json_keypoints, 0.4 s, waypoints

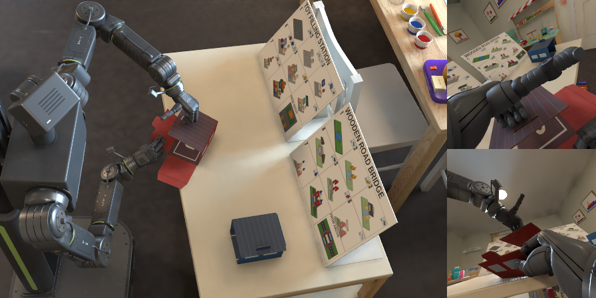R 332 256 31, 52 85 -12, 65 -29 71, 0, tips 11 36 104, 19 43 104, 5 45 105, -8 34 48, -18 34 44. L 419 262 110, -1 -24 -97, -90 42 -9, 19, tips 103 -1 27, 17 -32 94, 4 -34 92, -8 -31 88, -22 -37 83. Base. Camera 437 -871 1680, 6 55 -83, 100 0 7
{"right": {"points": [269.9, 154.3, 45.8, 325.5, 258.9, 24.0, 338.4, 253.1, 38.1], "thumb": [11.2, 35.7, 103.8], "index": [18.9, 42.7, 104.1], "middle": [5.3, 44.9, 105.4], "ring": [-8.0, 34.2, 47.9], "little": [-17.9, 33.8, 43.6]}, "left": {"points": [420.6, 291.5, 226.1, 401.7, 270.6, 107.9, 437.0, 254.3, 111.5], "thumb": [102.7, -1.5, 26.8], "index": [17.0, -32.3, 93.7], "middle": [4.5, -33.9, 91.9], "ring": [-8.4, -31.3, 88.4], "little": [-22.1, -36.6, 83.5]}, "base": [0.0, 0.0, 0.000]}

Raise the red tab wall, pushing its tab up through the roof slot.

{"right": {"points": [286.9, 146.9, 62.5, 335.1, 254.7, 39.1, 351.7, 247.2, 47.5], "thumb": [19.5, 72.9, 77.8], "index": [15.6, 26.7, 95.1], "middle": [3.4, 22.0, 90.4], "ring": [-8.0, 34.4, 47.5], "little": [-17.9, 34.9, 42.5]}, "left": {"points": [419.2, 290.8, 226.4, 400.7, 270.7, 107.9, 436.0, 254.7, 111.5], "thumb": [102.7, -1.0, 26.2], "index": [16.9, -32.5, 93.9], "middle": [3.7, -33.1, 92.1], "ring": [-8.4, -32.4, 88.7], "little": [-17.5, -34.9, 82.2]}, "base": [-0.1, 0.1, 0.000]}
